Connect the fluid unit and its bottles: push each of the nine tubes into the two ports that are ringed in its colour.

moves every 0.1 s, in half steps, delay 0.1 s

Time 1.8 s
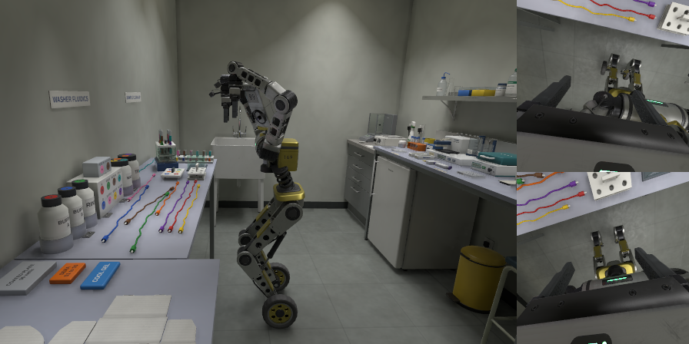C514 R458537691500600500498500600110e481501757 L474526631500600500498500600110e531506603

hold
B500500502
B500500507
B500500515
B500500523
B500500530
B500500537
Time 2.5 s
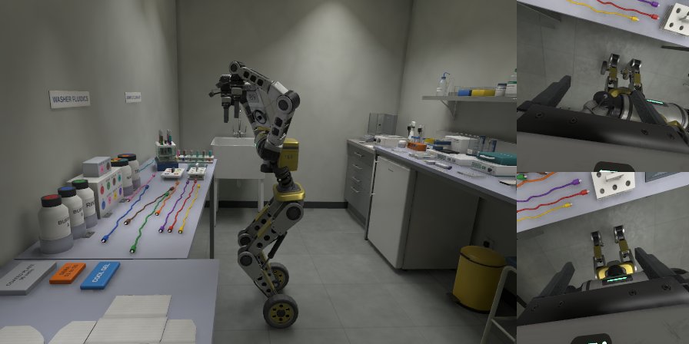C514 R459537689500600500495500600110e479501755 L476526629500600500495500600110e535506603

B500500543
R501500498 L501500498 B500500550
B500500556
B500500561
B500500565
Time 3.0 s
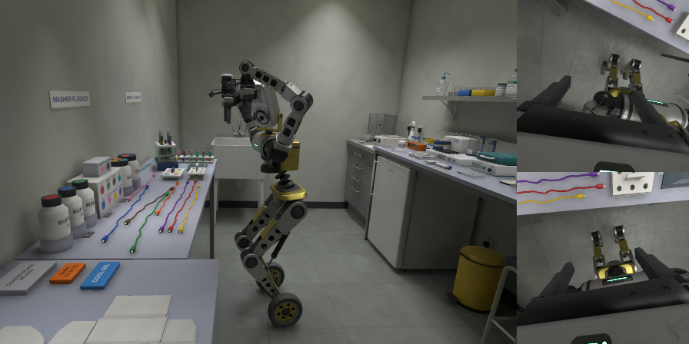C514 R461537676500600500477500597110e470501745 L490526621500600500476500597110e551506605

L502500501 B500500570
B500500574
B500500577
B500500580
B500500582
